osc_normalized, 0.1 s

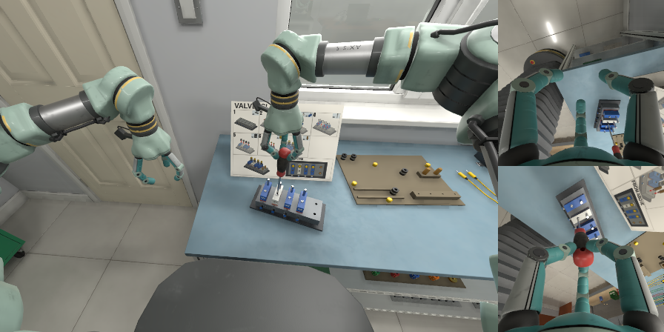R 510 -52 1032, 0 -10 -100, 30 -95 9, 22, tips 0 -17 146, 18 7 145, -15 14 146. L 458 278 980, 0 1 -100, 96 27 0, 62, tips 0 39 147, 34 -19 146, -34 -20 146. Base. Head 5 46. Camera 107 8 1393, 69 6 -72, 8 -100 0

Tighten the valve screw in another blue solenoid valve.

[-0.007, 0.006, 0.006, 0.007, -0.003, 0.340, 0.92, 0.000, 0.035, -0.023, 0.017, -0.046, -0.007, -0.032, 0.003, 0.031, 0.000, 0.000, 0.000, 0.000, 0.000, 0.000, 0.12, 0.000, 0.000, 0.000, 0.000, 0.000, 0.000, 0.000, 0.000, 0.000, 0.000, 0.000, 0.000, 0.000, 0.000]
